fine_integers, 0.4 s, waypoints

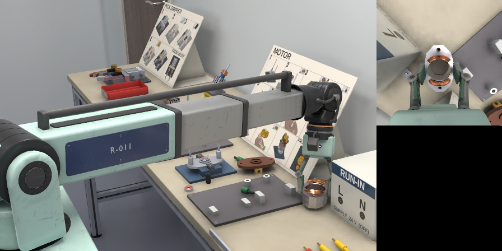R 751 158 23, -21 -21 -95, -76 65 2, 58. Base. Camera -27 -997 729, 34 87 -36, 92 -39 -6
75051,15787,2325,11903,-25927,1518,5770,0,0,0

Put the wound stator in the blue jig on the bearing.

74624,16446,4443,12303,-25757,1585,4788,-3,18,2
